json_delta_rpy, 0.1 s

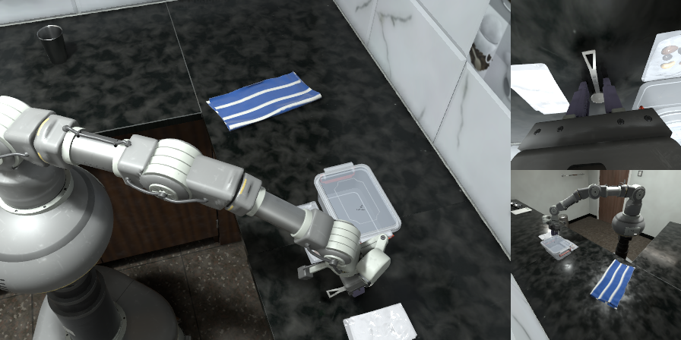R 224 -714 17, 23 -20 -95, 66 75 0, 28. Camera -371 -772 1082, 56 30 -77, 48 -88 1

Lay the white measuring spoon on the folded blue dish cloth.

{"arm": {"grip": 0.26}}
